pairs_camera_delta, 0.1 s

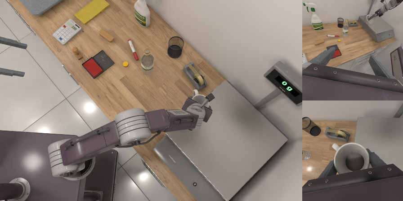R 215 15 1106, 26 -18 95, 87 48 -15, 79. L -499 -158 959, 79 13 60, 8 94 -32, 110. Camera 1246, 0 -31 -95

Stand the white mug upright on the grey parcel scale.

R: position x=+31 y=+26 z=-11 rotation rx=-0.1 ry=+3.4 rz=+8.9 grip=-10 | L: position x=-1 y=+0 z=+0 rotation rx=+0.0 ry=+0.1 rz=+0.0
